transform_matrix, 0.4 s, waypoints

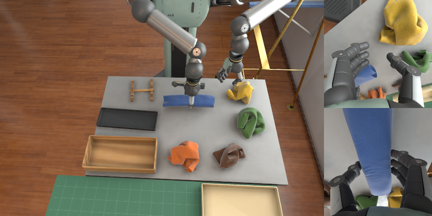R 566 59 864, -3 0 -100, -100 1 3, 61, tips 0 -44 145, 23 33 147, 0 34 146, -23 36 146. L 476 252 914, 1 1 -100, 57 82 1, 39, tips 0 29 145, 23 -28 147, 0 -28 147, -23 -28 147. Base. Camera 1269 -16 1870, -54 -6 -84, -5 100 -4
right matrix: -0.014 -0.999 -0.031 0.566 -1.000 0.014 -0.004 0.059 0.004 0.031 -1.000 0.864; gripper: 0.061; thumb: 0.000 -0.044 0.145; index: 0.023 0.033 0.147; middle: 0.000 0.034 0.146; ring: -0.023 0.036 0.146
left matrix: -0.823 0.567 0.008 0.476 0.567 0.823 0.012 0.252 0.000 0.014 -1.000 0.914; gripper: 0.039; thumb: 0.000 0.029 0.145; index: 0.023 -0.028 0.147; middle: 0.000 -0.028 0.147; ring: -0.023 -0.028 0.147
base: 0.000 0.000 0.000

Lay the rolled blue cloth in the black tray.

right matrix: -0.014 -1.000 -0.026 0.567 -1.000 0.014 -0.003 0.058 0.003 0.026 -1.000 0.873; gripper: 0.046; thumb: 0.000 -0.017 0.140; index: 0.023 0.019 0.144; middle: 0.000 0.020 0.144; ring: -0.023 0.020 0.144
left matrix: -0.823 0.567 0.008 0.475 0.567 0.823 0.012 0.252 0.000 0.014 -1.000 0.914; index: 0.023 -0.028 0.146
base: 0.000 0.001 0.000
